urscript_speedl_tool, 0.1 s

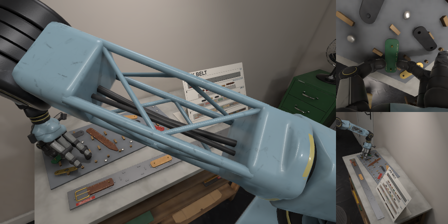R -404 613 495, 15 98 -11, 94 -17 -28, 24, tips 0 -27 158, 30 120 161, 0 21 160, -30 122 159. Camera 633, 3 59 81, 100 -6 0

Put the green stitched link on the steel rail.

speedl(in_tool([-0.004, 0.010, -0.057, 0.00, 0.00, 0.00]), a=5)
rq_move(240)
set_thumb([0.000, -0.001, -0.012])
set_index([0.000, -0.015, 0.013])
set_middle([0.000, -0.012, -0.003])
set_ring([0.000, -0.038, 0.022])
